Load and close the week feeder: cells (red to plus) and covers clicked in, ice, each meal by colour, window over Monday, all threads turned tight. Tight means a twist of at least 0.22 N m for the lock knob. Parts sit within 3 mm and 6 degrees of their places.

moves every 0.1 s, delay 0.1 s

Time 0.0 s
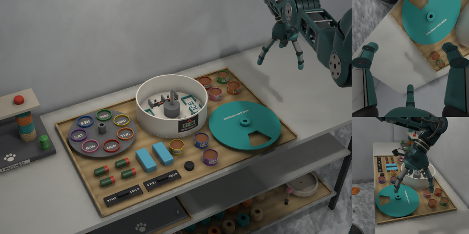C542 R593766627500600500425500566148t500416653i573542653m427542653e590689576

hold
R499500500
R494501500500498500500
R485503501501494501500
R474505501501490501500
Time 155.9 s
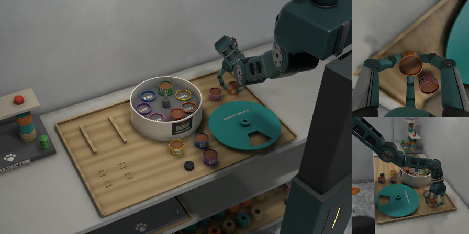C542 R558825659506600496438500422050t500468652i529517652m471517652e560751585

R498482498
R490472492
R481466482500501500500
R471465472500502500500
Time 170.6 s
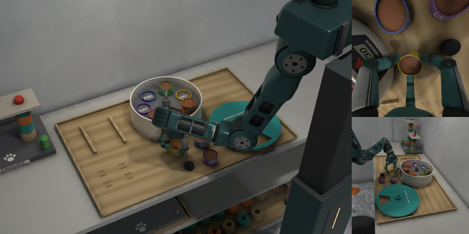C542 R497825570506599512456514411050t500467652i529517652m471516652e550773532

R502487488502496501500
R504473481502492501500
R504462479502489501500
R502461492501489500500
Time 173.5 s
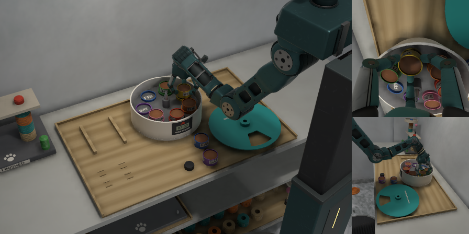C542 R504808632501599514495514401050t500467652i529517652m472516652e547765559

R500506500
R500503500
hold
hold
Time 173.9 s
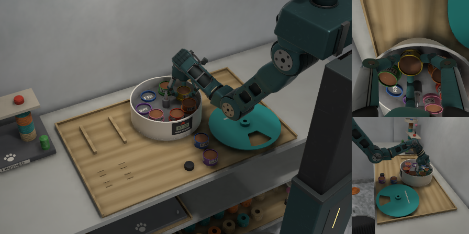C542 R504810632501599514495514401050t500467652i529517652m472516652e547765558

R500500500500500499500t500505499i494496498m506496498
Rt500501500i499500500m501500500
R500499500t500499500i501500500m499500500
R500497500t500498500i501501500m499501500
R500491500t500498500i502501500m498501500
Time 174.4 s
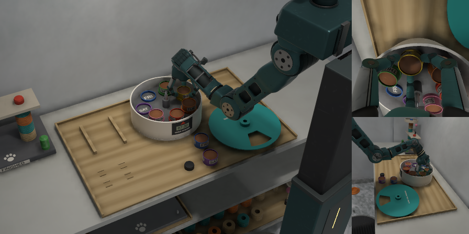C542 R504810632502599514495514401054t500464652i530518652m470517652e546765559

R501483497t500498500i502501500m498501500
R505477485499500501500t500495500i505503500m494503500
R509477472498500501500t500495500
R514482457498499501500t500496500i504502500
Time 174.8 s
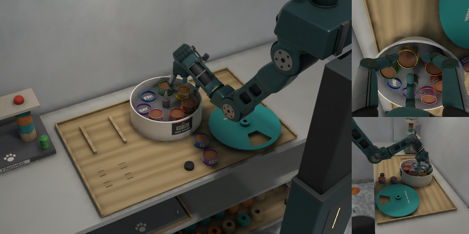C542 R506802628501599513495513401062t500461652i534519652m466519652e547766557

R518488445497499501500
R520494439497500502500
R520500439497500502500
R520509441496500501500
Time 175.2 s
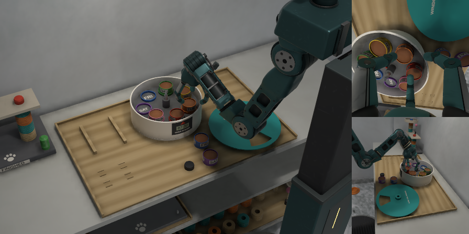C542 R514798601497599510496510401067t500458652i536521652m464521652e559774541

R519518445496500501500
R515530456497500501500
R511538467498500501500
R506534481
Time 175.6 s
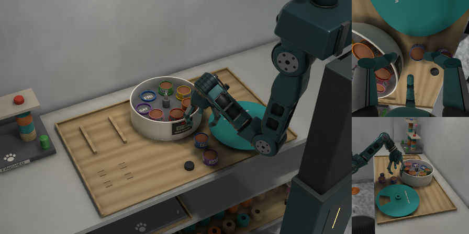C542 R520807583496600506496506400067t500458652i536521652m464521652e570777530

R502524492
R500514498499500500500
R500507500
hold
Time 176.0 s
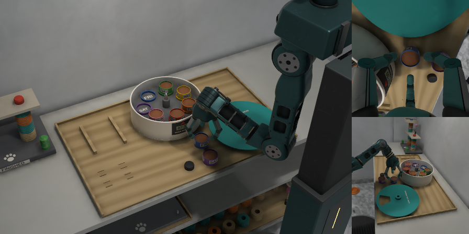C542 R521817579496600505496505400067t500458652i536521652m464521652e577777525

R500501500
hold
hold
hold
R499507501t500505500i496498500m504498500
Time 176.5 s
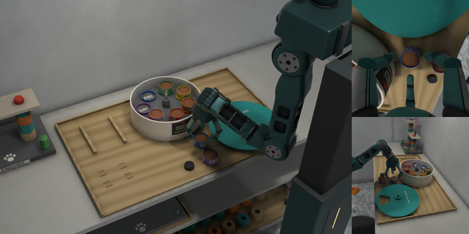C542 R521817579496600505496505400067t500458652i536521652m464521652e577777525

R498515501
R499517500500499500500t500505500m504498500
R500515500t500505500i496498500m504498500
R500510500t500505500i496498500m504498500
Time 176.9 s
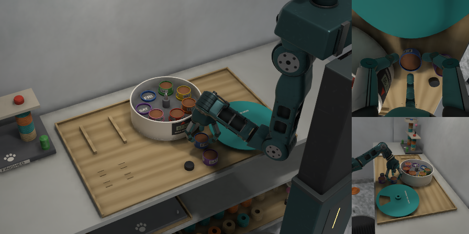C542 R520823579496600505496505400058t500463652i533519652m468519652e578777525

R500505500t500505500m504498500
Rt500502500i496498500m504498500
Rt500503499i496498499m504497499
Rt500507498i490495497m510495497
Rt500511496i486492495m514492495
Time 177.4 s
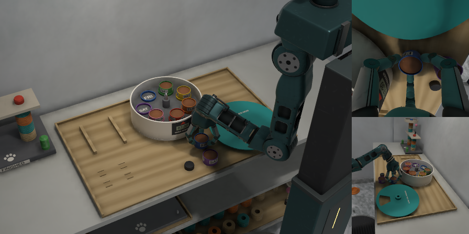C542 R520825579495600505496505400050t500468652i529517652m471517652e578777525

R500501500
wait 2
R500493500
R500483500
R497467502
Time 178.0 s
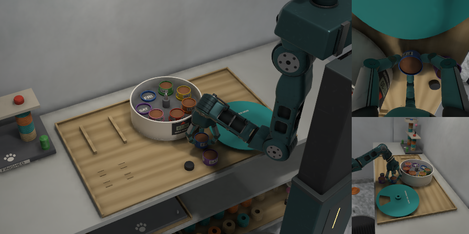C542 R520821579495600505496505400050t500468652i529517652m471517652e578777525

R494453506
R489446511
R484446517500499500500
R475454525
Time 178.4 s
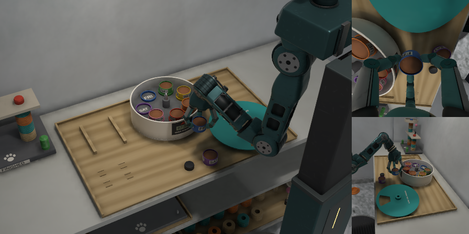C542 R516800584495600505497505400050t500468652i529517652m471517652e566777532

R468463532500498500500
R463474538
R459483541500498500500
R458487542500497500500
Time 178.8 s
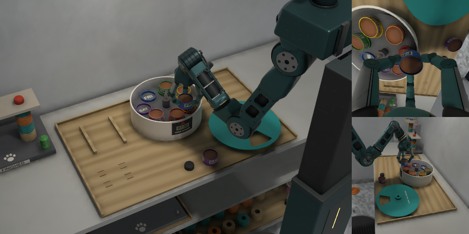C542 R500788600495600505500505400050t500468652i529517652m471517652e547769547

R459488541
R460491540501498500500
R461498539501498501500
R464513536501498501500
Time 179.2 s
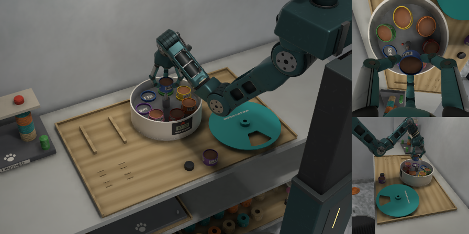C542 R483784617496600504503504400050t500468652i529517652m471517652e533757560

R466526533501498501500
R471535528
R476538523501499501500
R486533514
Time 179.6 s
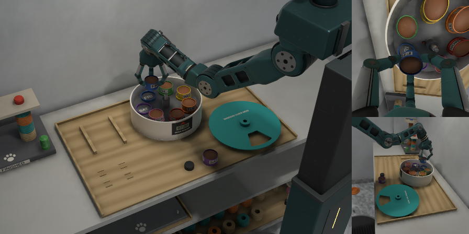C542 R472795629496600504505504400050t500468652i529517652m471517652e526748567

R494524505
R499515500
R500507499
hold
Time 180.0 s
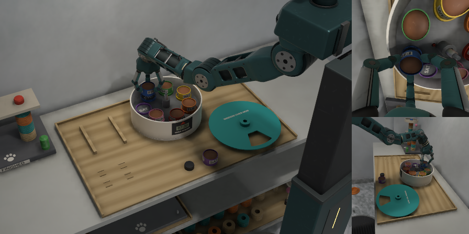C542 R469804632495600505506505400050t500468652i529517652m471517652e524743569

R500502500
hold
hold
hold
R500504500498500498500
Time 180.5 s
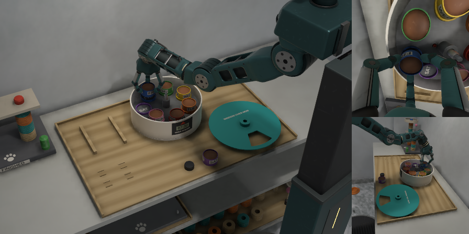C542 R469805632495600505506505400050t500468652i529517652m471517652e524743569

R500508501497499497500
R499508501
R500509500499500499500
R500508500
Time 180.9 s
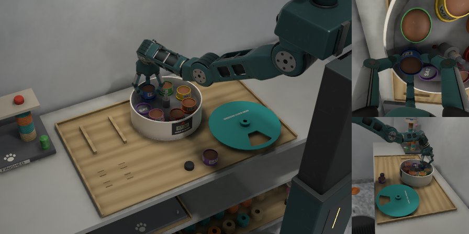C542 R469808632498600502507502400050t500468652i529517652m471517652e522739571

R500505500
R500503500
hold
hold
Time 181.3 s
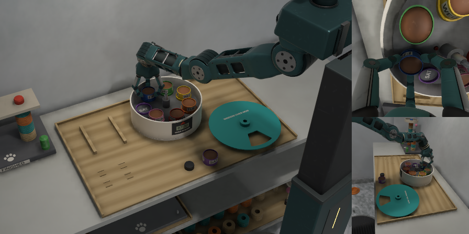C542 R469810632498600502506502400050t500468652i529517652m471517652e520737572

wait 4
R500501500
hold
hold
Rt500507498i490494497m510495497
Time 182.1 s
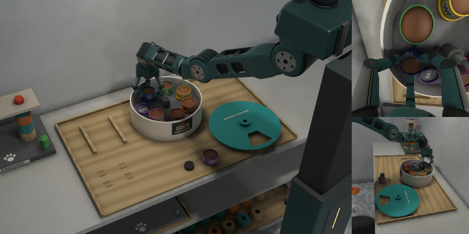C542 R469810632498600502506502400053t500467652i531518652m470517652e520737572

Rt500502499i497498499m504498499
R500500500t500499500i501500500m499500500
Rt500499500m499501500
Rt500498500i501501500m498501500
Rt500498500i502501500m498501500
Rt500494500i505503500m495503500
Rt500493500i505503500m495503500
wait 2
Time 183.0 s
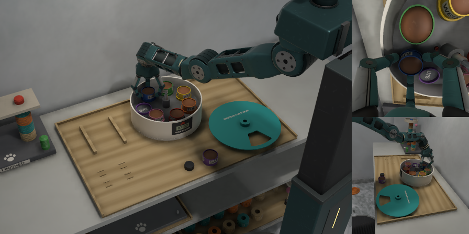C542 R469810632498600502506502400065t500460652i535520652m465520652e520737572

hold
hold
R500497500
R500490500
R501483498
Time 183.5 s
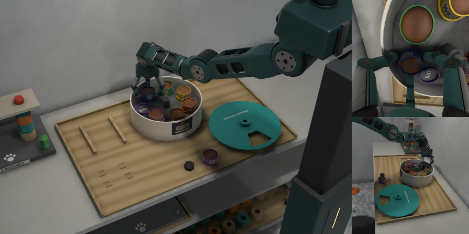C542 R469810632498600502506502400067t500458652i536521652m464521652e521737572

R506476493
R510471487
R515469482500500501500
R522472474
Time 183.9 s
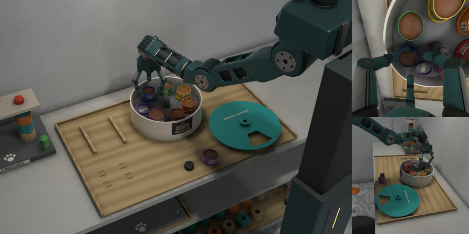C542 R472798628498600502506502400067t500458652i536521652m464521652e526748567

R528477467499500501500
R533487460499500502500
R537498454499500502500
R539506452498500501500
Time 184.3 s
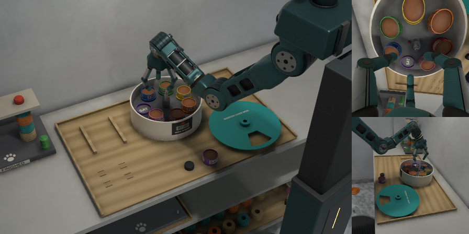C542 R484790613494600502506503400067t500458652i536521652m464521652e538763555

R539510452498500501500
R539514452499500502500
R539516453499500502500
R538517454499500502500
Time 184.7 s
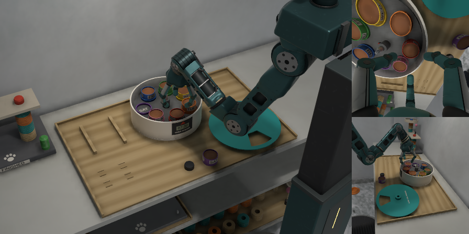C542 R501795591491600501506502400067t500458652i536521652m464521652e556774540

R538520454499500502500
R537523454
R536525456498500501500
R534526459498500502500
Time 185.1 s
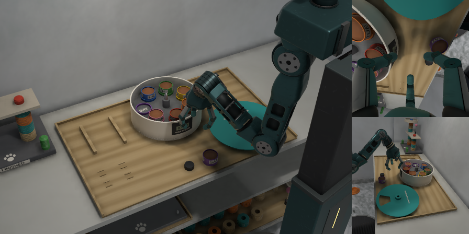C542 R517804571488599501506501400067t500458652i536521652m464521652e579777524

R530526463
R520523476499500501500
R510520489
R502514497
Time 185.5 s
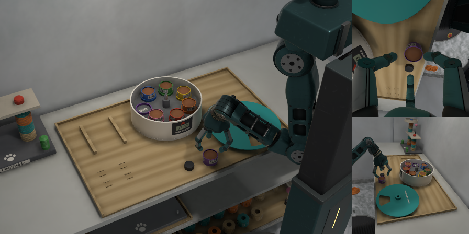C542 R528813558486599499506500400067t500458652i536521652m464521652e595775518

R499508499
R499503500
R500501500
hold
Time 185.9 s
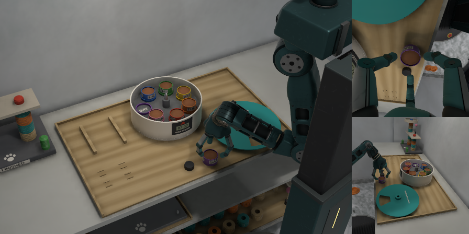C542 R528817558486599499506500400067t500458652i536521652m464521652e597775518

hold
hold
R500500500
R500503500t500503500i497498500m503498500
R500510500t500504500i496498500m504498500
